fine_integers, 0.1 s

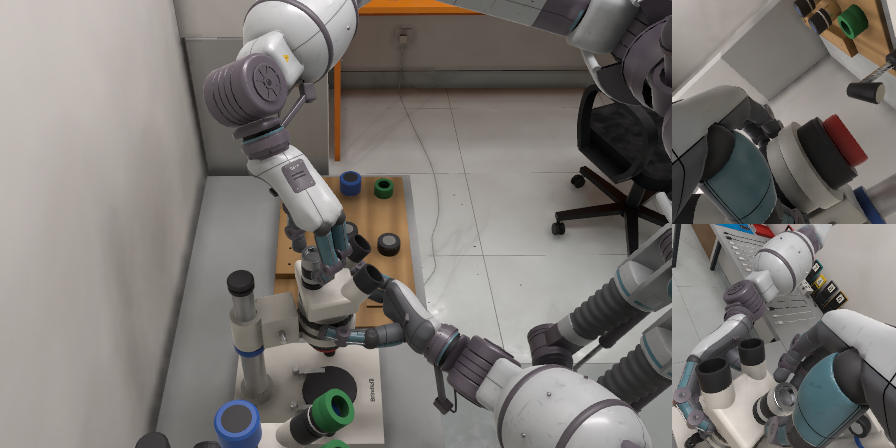R 649 217 1189, 3 1 -100, -60 80 -1, 40, tips 21 27 153, 34 88 154, 9 88 155. L 621 214 1066, 99 -3 10, 3 100 0, 82, tips 21 -8 153, 33 -109 155, 9 -110 154. Base. Camera 618 868 1893, 0 -71 -70, -100 1 0
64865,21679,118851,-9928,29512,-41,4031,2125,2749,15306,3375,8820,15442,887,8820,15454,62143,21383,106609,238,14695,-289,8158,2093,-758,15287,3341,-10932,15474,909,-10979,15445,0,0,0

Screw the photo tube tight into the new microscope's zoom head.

64763,21869,118851,-16345,26570,-198,4010,2095,2739,15287,3382,8871,15445,887,8813,15457,62129,21443,106620,242,14686,-302,6674,2195,-3448,15045,3270,-9744,15469,830,-9609,15243,1,16,0
